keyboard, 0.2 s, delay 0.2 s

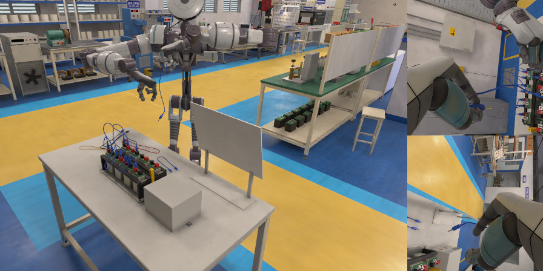R -303 530 1551, 12 61 -78, 99 0 16, 17, tips 21 32 153, 23 84 155, 9 55 93. L -182 347 1492, -5 74 -67, 99 14 8, 0, tips 21 -43 153, 25 -70 155, 9 -56 78. Base. Camera 920, 1 44 90, 100 -3 0

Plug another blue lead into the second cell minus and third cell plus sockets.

R> d12 f1 s6 L> a10 f2 s11
